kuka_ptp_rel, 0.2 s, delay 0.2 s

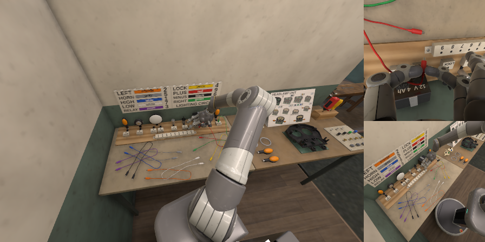R joints 58 56 33 86 -26 46 -113, 628 -315 93, 24 20 -95, 27 93 26, 4, tips 0 -16 159, 30 95 176, 0 11 161, -30 94 176. Torso joints 869. Base. Camera 14 123 891, 64 -29 -71, -41 -91 0

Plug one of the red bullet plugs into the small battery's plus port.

PTP_REL {A1 -0.82, A2 -0.55, A3 -1.84, A4 4.95, A5 0.19, A6 -17.86, A7 3.68}
GRIP(0.0)
